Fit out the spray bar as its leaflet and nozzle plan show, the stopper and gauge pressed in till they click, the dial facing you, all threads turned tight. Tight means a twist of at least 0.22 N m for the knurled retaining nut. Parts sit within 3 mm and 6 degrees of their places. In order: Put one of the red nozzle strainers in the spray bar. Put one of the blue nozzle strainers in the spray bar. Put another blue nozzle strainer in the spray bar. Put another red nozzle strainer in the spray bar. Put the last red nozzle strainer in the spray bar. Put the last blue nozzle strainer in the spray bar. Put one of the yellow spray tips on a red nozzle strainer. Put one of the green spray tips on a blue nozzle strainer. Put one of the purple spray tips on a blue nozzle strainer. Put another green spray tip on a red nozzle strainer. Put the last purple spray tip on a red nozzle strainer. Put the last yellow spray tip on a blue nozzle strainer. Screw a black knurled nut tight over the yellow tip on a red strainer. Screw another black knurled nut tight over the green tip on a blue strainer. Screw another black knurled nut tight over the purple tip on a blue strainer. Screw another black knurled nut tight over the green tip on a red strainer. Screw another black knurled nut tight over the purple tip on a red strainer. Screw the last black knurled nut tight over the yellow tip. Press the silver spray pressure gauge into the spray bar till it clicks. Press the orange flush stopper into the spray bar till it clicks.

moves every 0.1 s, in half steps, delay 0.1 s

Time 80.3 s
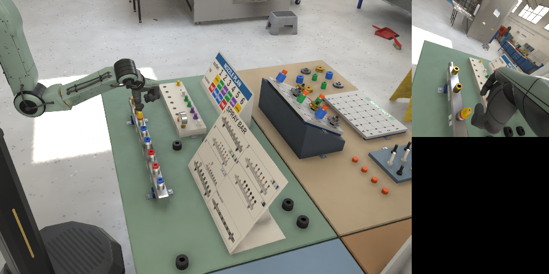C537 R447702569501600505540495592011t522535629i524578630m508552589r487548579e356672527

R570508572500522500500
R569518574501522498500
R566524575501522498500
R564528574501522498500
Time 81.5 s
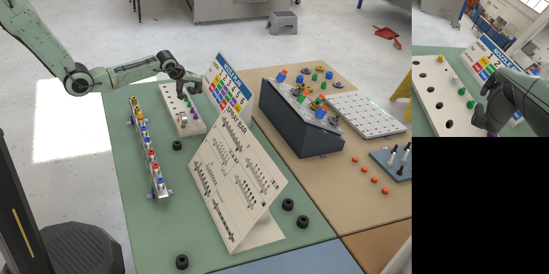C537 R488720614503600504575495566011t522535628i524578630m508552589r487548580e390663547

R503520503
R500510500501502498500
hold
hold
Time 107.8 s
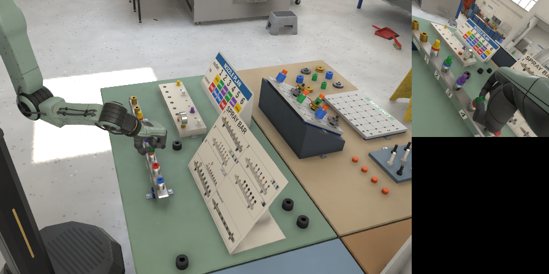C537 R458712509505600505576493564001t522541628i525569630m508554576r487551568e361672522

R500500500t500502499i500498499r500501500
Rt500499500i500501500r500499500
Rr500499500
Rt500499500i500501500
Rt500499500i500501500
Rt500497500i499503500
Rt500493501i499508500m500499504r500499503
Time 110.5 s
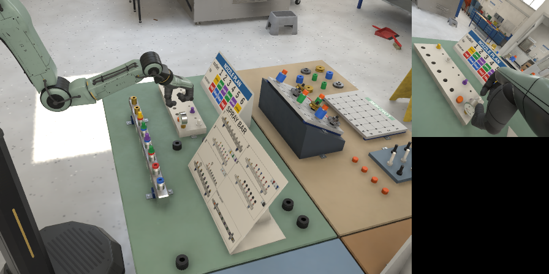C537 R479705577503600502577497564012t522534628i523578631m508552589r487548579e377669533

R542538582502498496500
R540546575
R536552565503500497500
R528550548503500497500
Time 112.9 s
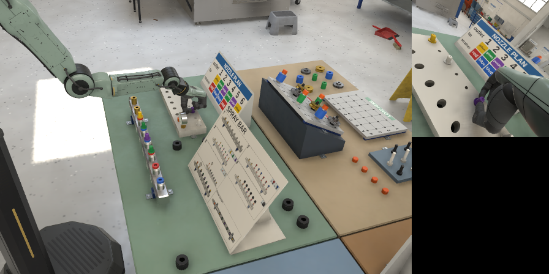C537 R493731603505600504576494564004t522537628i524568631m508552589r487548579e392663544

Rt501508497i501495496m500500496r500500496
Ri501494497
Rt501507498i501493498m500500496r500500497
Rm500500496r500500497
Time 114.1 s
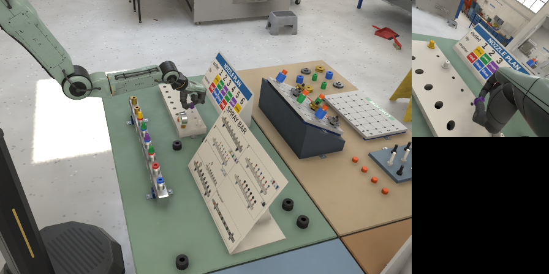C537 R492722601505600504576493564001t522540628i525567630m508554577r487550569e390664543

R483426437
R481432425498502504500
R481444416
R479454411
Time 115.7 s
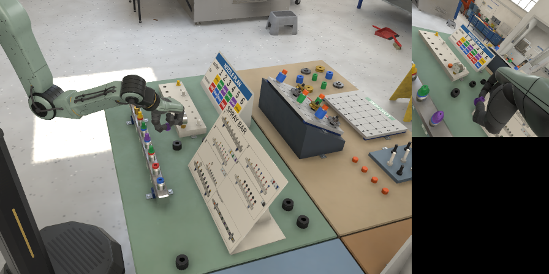C537 R472697521505600505576493564002t522540628i525567630m508555576r487551568e372670521

R475508399
R475512403
R477518410500498500500
R483522432
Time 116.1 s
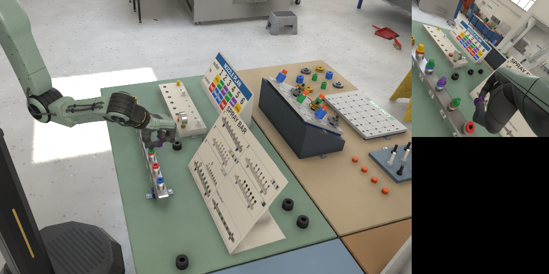C537 R466699499505600505576493564002t522540628i525567630m508555576r487551568e372670515

R490526457497500501500
R495520481
R498512495
hold
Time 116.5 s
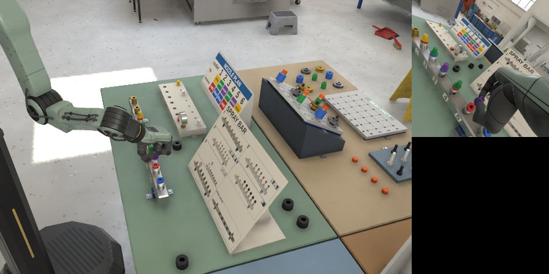C537 R464704491505600505576493565002t522540628i525567630m508555576r487551568e373669512

hold
R500500500
hold
hold
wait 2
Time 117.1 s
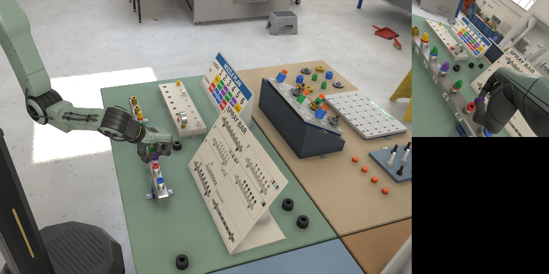C537 R464704491505600504576494565002t522540628i525567630m508555576r487551568e373669512

R500514500502500501500
R500526500
R499526502
R499520502
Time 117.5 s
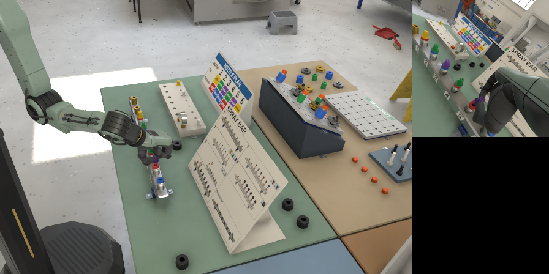C537 R464708491504600505576493565002t522540628i525567630m508555576r487551568e372669512

R500518500
R500516500
hold
R500502500
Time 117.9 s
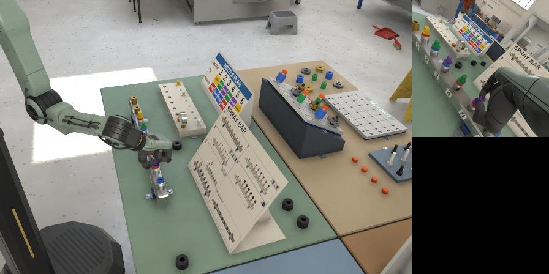C537 R464712491504600505576493565002t522540628i525567630m508555576r487551568e372670513

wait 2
Rt501504499i501496499
R500500500t501500500i500499500
Rt500499500i500501500
R500500500
Rt500499500i500501500
Ri500501500
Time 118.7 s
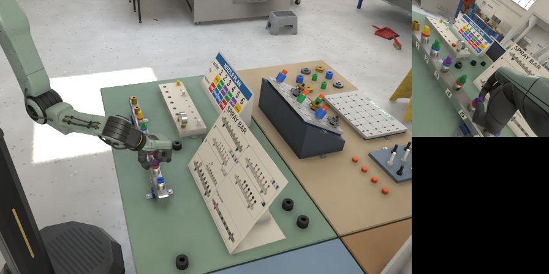C537 R464712491504600505576493565004t522538628i525568631m508555576r487551568e372670513

Rt500495500i499505499m500500501r500500501
Rt500492502i498511499m500499506r500498505
Rt501495500i499508500m500500507r500497508
R500490500t501500500m500500507r500498508
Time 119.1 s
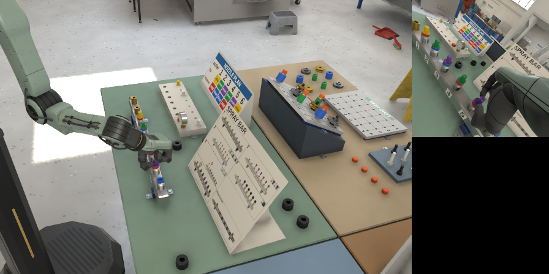C537 R464712491504600505576493565014t522532629i524577630m508554580r487550571e372670513

R500474500t501503499m500499506r500499506
R499462513t500503500m500499505r500500504
R500458532m500499504
R501466559
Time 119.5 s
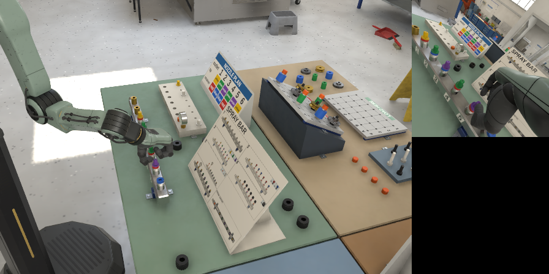C537 R464706493505600505576493565013t522534629i523578630m508553587r487548579e372670513

R503476586
R505484602m500500501
R506490606
R504496606
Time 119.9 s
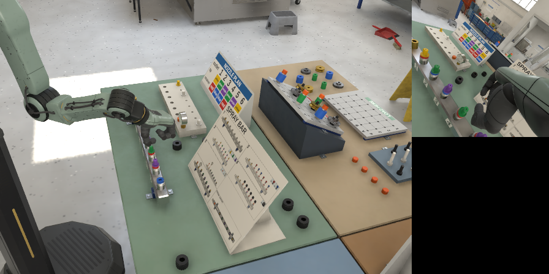C537 R465701512504600504576494565012t522535629i523578630m508553589r487548579e368671519

R504500606502500501500
R504502606
R506504606
R506508606
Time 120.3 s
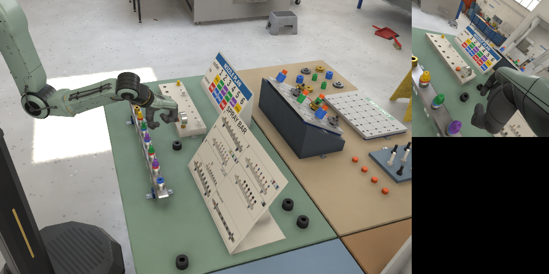C537 R466701536503600504576495564012t522535629i523578630m508553589r487548579e364672524

R506508606501500498500
R506508604
R506510604
R508512605
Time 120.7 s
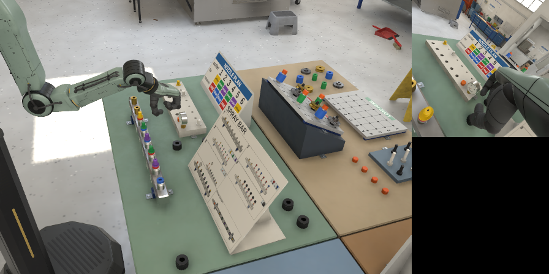C537 R467702559503600504576495564012t522535629i523578630m508553589r487548579e363672527

R508514605
R506514604
R506512606
R507514607
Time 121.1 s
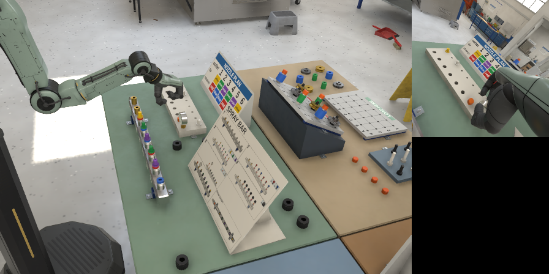C537 R468705583504600504576495564012t522535629i523578630m508553589r487548579e366671531

R508516605
R508514605
R508514605
R508516605
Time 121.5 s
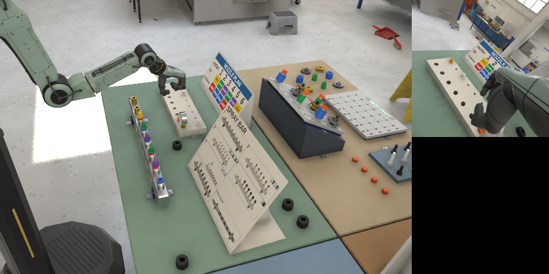C537 R470708606504600504576495565012t522535629i523578630m508553589r487548579e373670538

R506516604
R508516605501500498500
R509518603
R509518603
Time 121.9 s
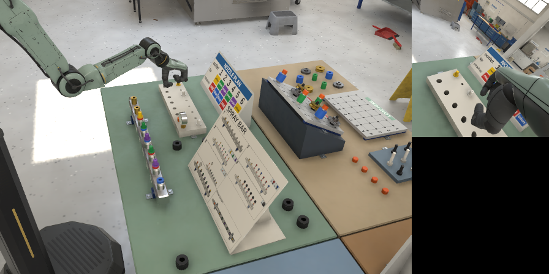C537 R471712629504600503576495565012t522535629i523578630m508553589r487548579e381666549

R509520603
R508522601
R506524594
R506526578
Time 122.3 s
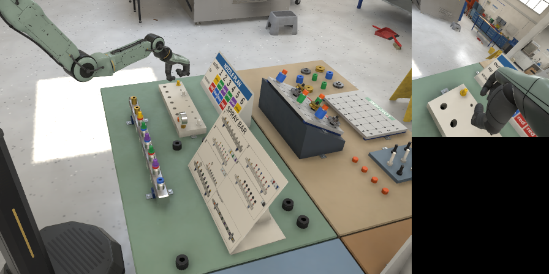C537 R472717652504600503576495565012t522535629i523578630m508553589r487548579e389658564

R506528554
R503524529
R502516512
R501510503
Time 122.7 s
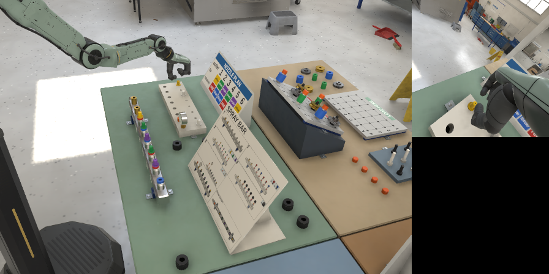C537 R473723662504600503576495565012t522535629i523578630m508553589r487548579e394650574

hold
R503500499501500498500
hold
hold
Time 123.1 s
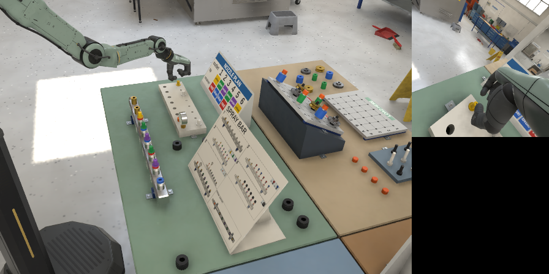C537 R473723663505600504576494565012t522535629i523578630m508553589r487548579e394650574

hold
R501508498
R501520498
R500528500
R500530500t500501500i500499500
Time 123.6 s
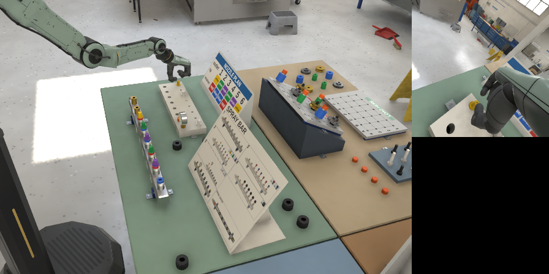C537 R473725662505600504576494565012t522535629i523578630m508553589r487548579e395649575

R500526500t500505500i501495500
R500518500
Ri501495500
Ri500495500
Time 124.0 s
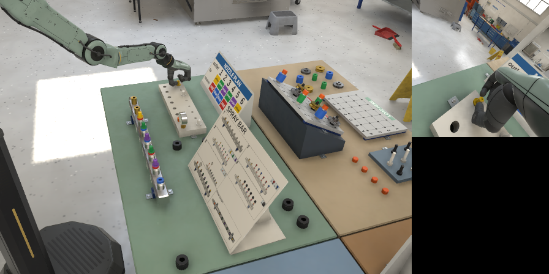C537 R474731663505600504576494564006t522538629i524574630m508553589r487548579e396648576

hold
Rt500501500i500495500
Rt500499499i500499499
Rt500503498i500497498m500500498r500500498
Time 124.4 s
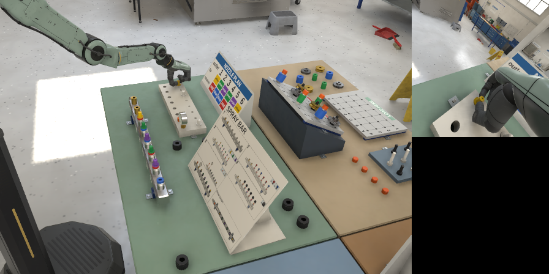C537 R473731662505600504576493564003t522539629i524570631m508553589r487548579e396648576

Rt501506497i501496497m500499496r500500496
Ri501495498
Rt501507498i501494498m500500496r500500496
Rm500500496r500500497
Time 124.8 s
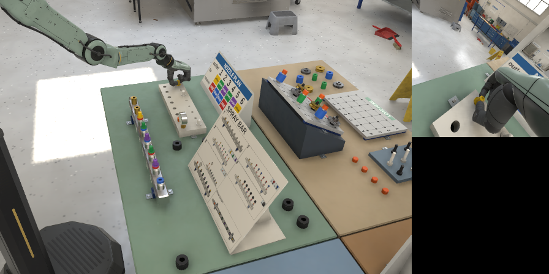C537 R473731662505600504576493564001t522540628i525569629m508552586r487548576e396648576

Rt501507497i501493497m500500496r500500497
Rt501508497m500500496r500501497
Rm500500496r500501497
R500498500i501493497m500500496r500501497
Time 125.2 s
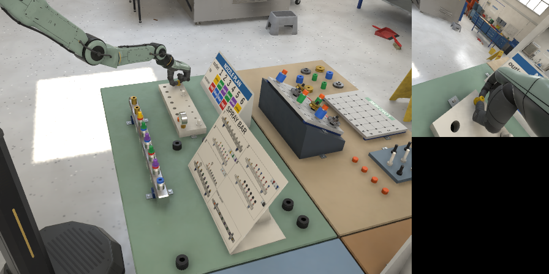C537 R473731662505600504576494564000t522541628i525568630m508552581r487549572e396648576

R501484498m500501497r500501497
R500470494
R501464472
R499464450m500501499r500502499
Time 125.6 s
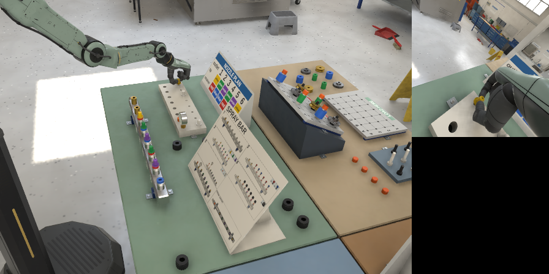C537 R474728662505600504576493564001t522541628i524568630m508553577r487550568e395649575

R498464432
R499468415
R499472404
R501474399
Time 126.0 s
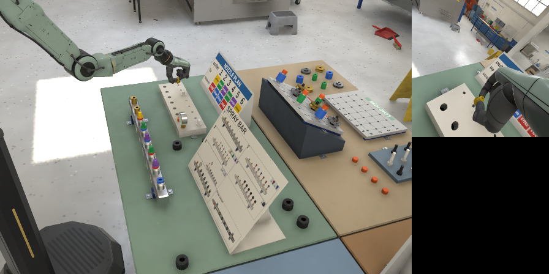C537 R473720648506600504576493564001t522541628i524568630m508554576r487552567e389659562

R500476396
R499478393
R502478392
R502478392
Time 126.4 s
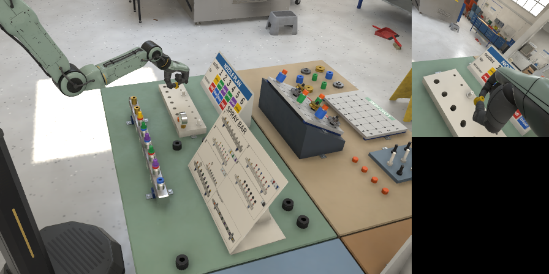C537 R473714625506600505576493564001t522541628i524568630m508554576r487552567e381666548

R501480394
R501482394
R502482392
R502482392
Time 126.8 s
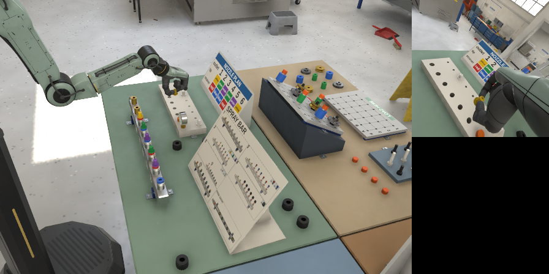C537 R473709602506600505576493564001t522541628i524568630m508554576r487552567e374669538

R502482392
R502482392
R502484390
R502486390
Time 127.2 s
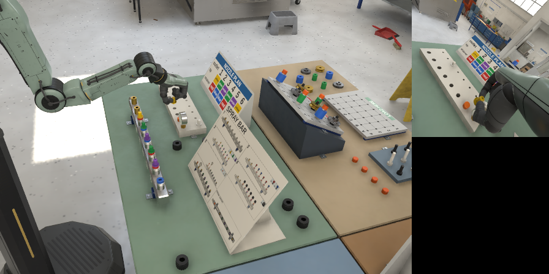C537 R474705578506600505576493565001t522541628i524568630m508554576r487552567e370671531

R502486392
R502486392
R502486390
R502488390
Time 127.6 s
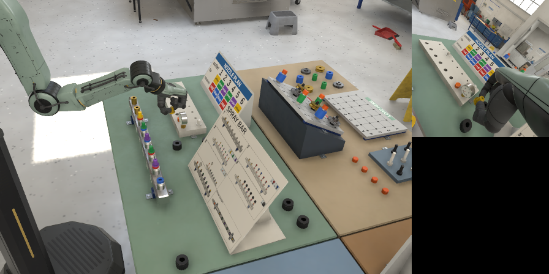C537 R474701555506600505576493565001t522541628i524568630m508554576r487552567e368671527

R502488390
R502490390
R500492390
R498494391
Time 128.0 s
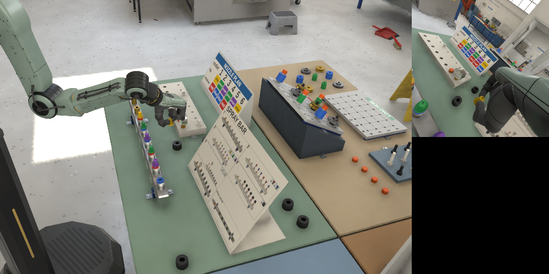C537 R474699531506600505576492565001t522541628i524568630m508554576r487552567e371671522

R496496390
R494500389
R494500389
R493504391
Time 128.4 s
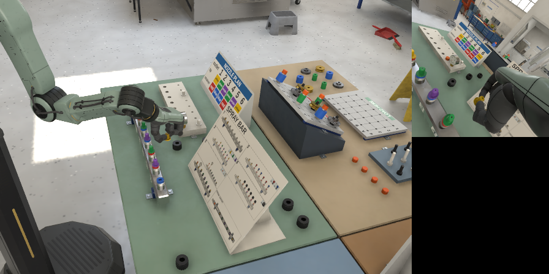C537 R473698507506600505576493565001t522541628i524568630m508554576r487552567e376669515

R492508395
R491514397
R491518412
R492522436
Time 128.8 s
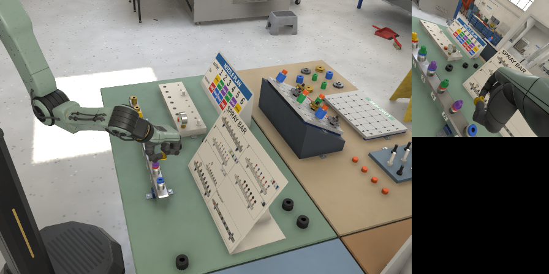C537 R471700483505600505576493565001t522541628i524568630m508554576r487552567e381666505

R495522461
R499516482
R500508496
hold
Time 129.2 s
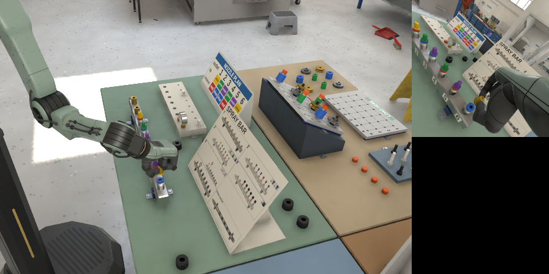C537 R470704473505600505576493565001t522541628i524568630m508554576r487552567e382664501

hold
hold
hold
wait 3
R498514499502500501500
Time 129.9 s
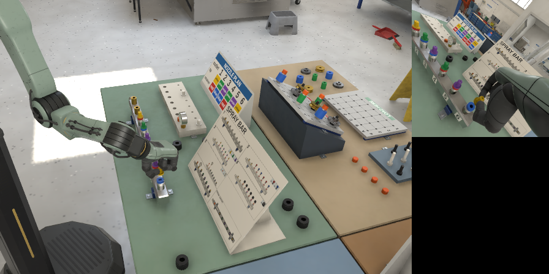C537 R470704473505600504576494565001t522541628i524568630m508554576r487552567e382664501

R498528499
R500528500
R499522502
R499518502
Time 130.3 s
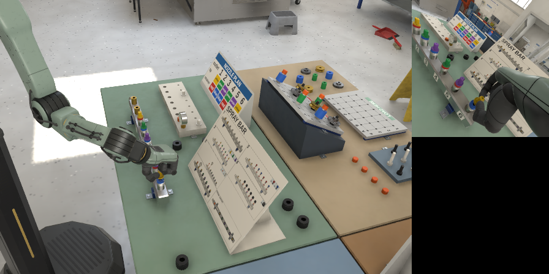C537 R470709473505600505576493564001t522541628i524568630m508554576r487552567e382665501

R500516500
hold
hold
Rt502506498i501494498
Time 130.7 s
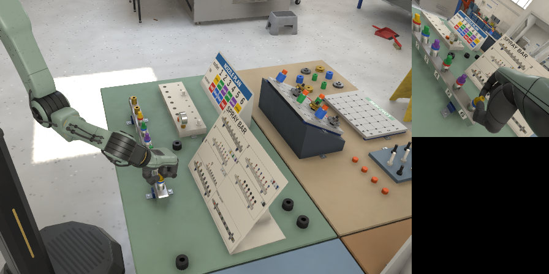C537 R470712473505600505576493564001t522541628i525568630m508554576r487552567e382665501

R500502500499498502500t500502499i500498499
Rt500499500i500501500
R500500500500500500500
Rt500499500i500501500
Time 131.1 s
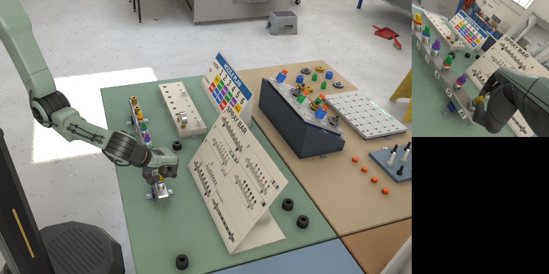C537 R470712473504600505576494565003t522540628i524569630m508554576r487552567e382664501

Rt500499500i500501500
Rt500497500i499503500
Rt500493501i499509500m500499504r500498503
Rt500494500i499508500m500500507r500497507
R500494500t500498500i499505500m500500507r500497508
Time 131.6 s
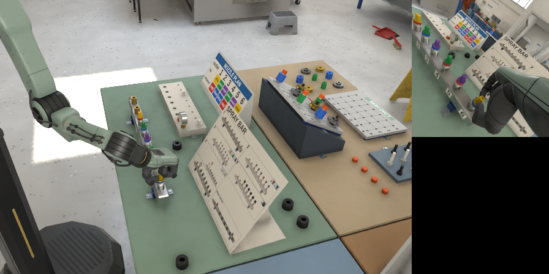C537 R470712473504600505576494565008t522536629i524574630m508554577r487552568e382665501

R500484500t500501500i500501500m499500507r500498507
R500472500m499499506r500499505
R500462500m500499505r500500504
R500460500m500500502
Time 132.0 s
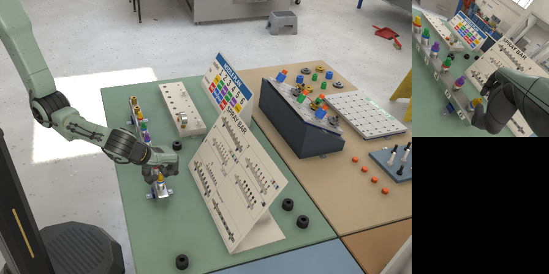C537 R470708473504600505576494565012t522534629i523579630m508553586r487548577e382664501

R500464500m500500501
R499474502m500500501
hold
R500498500
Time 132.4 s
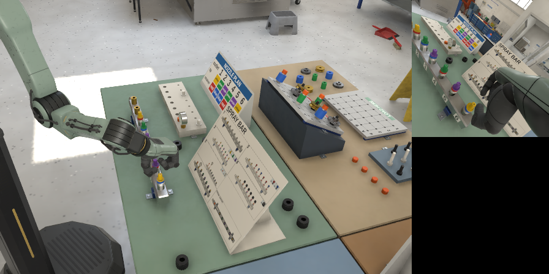C537 R470701473505600505576494565012t522534629i523579630m508552589r487548580e383664500

hold
hold
Rt500500501i500501502
Rt501493509i499509512m499502508
Rt501479518i501526519m498511535
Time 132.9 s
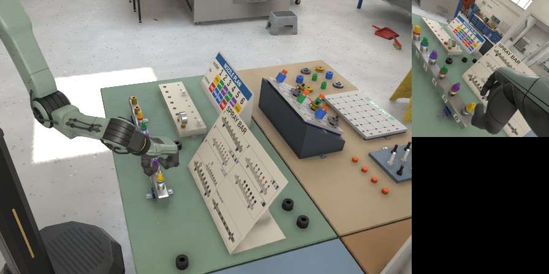C537 R470701473504600505576494565013t522534630i523580632m508552590r487548580e383664500

Rt501466518i505539515m499544555
Rt498465510i505531506m501561548
Rt498475501i506515500m502558522
Rt497488498i504506499m502532503
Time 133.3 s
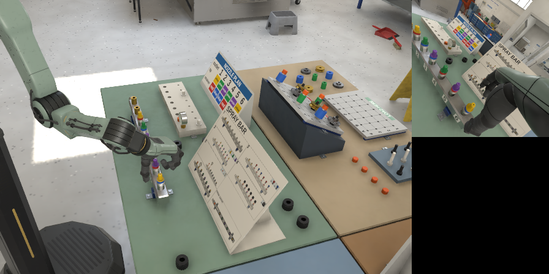C537 R470701473504600505576494565097t522496650i527621650m507603650r487548580e383664500

Rt498494498i503504499m501514499
hold
hold
Rm500501500
hold
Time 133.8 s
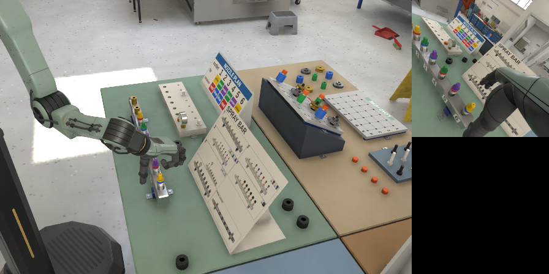C537 R470701473504600505576494565115t519487647i531625649m508625650r487548580e383664500

hold
R503492499500502500500t500509502i500494501m500496500
R506486496500504500500t500512502i500490501m500493500
R517496490500508500500t500514501i500489500m500490500
R526510485499512502500t500512500i500490500m500490500
R526516485499512502500t500510500i500490500m500489500
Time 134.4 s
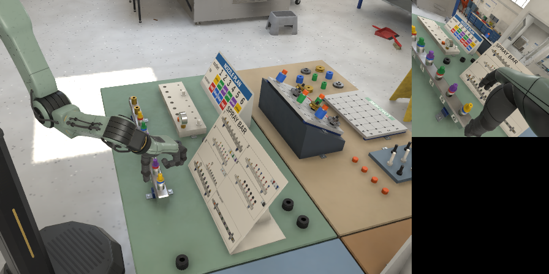C537 R472699472504600505578494562099t519499649i531615650m508618650r487548580e384663500

R520514489500510500500t500509500i500490500m500489500
R511508494498506499500t500510500i500489500m500489500
Rt500511500i500489500m500489500
Ri500495500m500489500
